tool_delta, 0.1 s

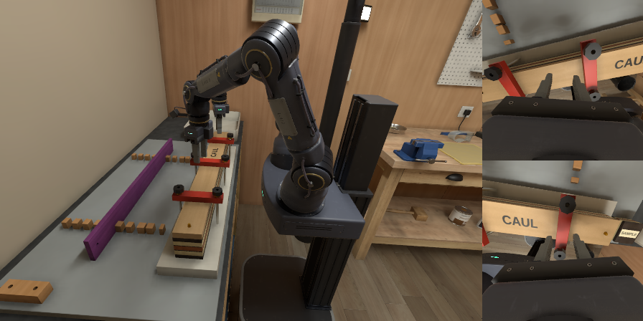R -86 375 1003, 0 100 -1, -18 0 98, 41. L -126 373 718, 0 100 0, 35 0 94, 41. Base. Camera 590, 2 47 88, 100 -4 0

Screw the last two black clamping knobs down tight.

R485497500500500444500 L529527500500501441500
